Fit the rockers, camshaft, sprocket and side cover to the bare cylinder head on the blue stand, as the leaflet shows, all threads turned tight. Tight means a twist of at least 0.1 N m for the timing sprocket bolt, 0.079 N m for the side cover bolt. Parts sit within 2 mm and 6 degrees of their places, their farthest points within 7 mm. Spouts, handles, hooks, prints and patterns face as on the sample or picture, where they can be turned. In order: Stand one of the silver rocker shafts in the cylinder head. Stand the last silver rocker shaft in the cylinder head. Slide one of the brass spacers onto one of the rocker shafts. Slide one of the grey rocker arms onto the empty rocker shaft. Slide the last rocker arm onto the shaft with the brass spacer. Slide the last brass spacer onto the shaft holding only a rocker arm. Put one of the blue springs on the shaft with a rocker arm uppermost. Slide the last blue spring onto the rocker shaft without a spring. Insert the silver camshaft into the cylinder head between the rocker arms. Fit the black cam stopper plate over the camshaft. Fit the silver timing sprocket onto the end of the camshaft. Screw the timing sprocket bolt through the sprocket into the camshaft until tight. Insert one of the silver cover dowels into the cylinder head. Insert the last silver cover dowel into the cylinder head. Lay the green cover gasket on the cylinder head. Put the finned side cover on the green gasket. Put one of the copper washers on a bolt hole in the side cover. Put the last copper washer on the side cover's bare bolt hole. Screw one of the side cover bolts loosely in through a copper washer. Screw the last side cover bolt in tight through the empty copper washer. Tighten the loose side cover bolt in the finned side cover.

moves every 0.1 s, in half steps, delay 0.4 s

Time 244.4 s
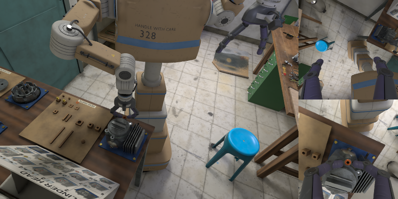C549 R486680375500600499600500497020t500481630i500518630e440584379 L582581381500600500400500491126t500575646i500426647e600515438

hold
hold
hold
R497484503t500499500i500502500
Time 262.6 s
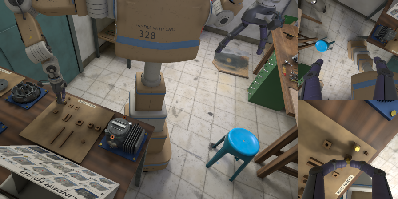C549 R401695409499600499485500599005t500489630i500510631e378588442 L582581381500600500400500491126t500575646i500426647e600515438

Rt500507495i500488492
Rt500508495
hold
hold
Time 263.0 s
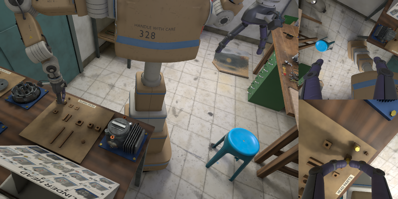C549 R401695409499600499485501599004t500488630i500509631e378588442 L582581381500600500400500491126t500575646i500426647e600515438

R502482501
R506466500500498500500
R523454495500482500500
R540448488500460500500
R563454477500438500500
R580464470500424500500
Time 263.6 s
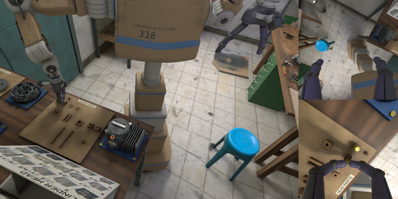C549 R401694409499600499485500599004t500489630i500509631e378587443 L582581381500600500400500491126t500575646i500426647e600515438

R585470468502420501500
R588470467502420501500
R589470469500420500500
R589470469500420500500
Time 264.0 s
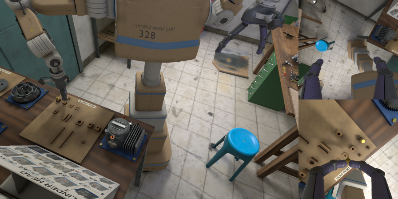C549 R409684406500600499459501591004t500489630i500509631e378586440 L582581381500600500400500491126t500575646i500426647e600515438

R590470467501418498500
R587470469501420498500e570474408
R586472471500420500500e578468415
R587470469500420500500e584462423
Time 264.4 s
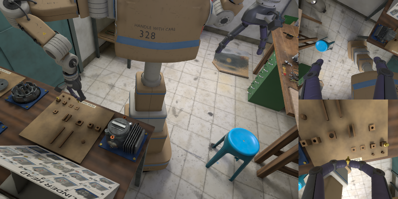C549 R427678399499600499415500553004t500489630i500509631e385586419 L582581381500600500400500491126t500575646i500426647e600515438

R587470469500420500500e582458435
R585470468500420500500e582462446
R587472469501420498500
R587472469501420498500
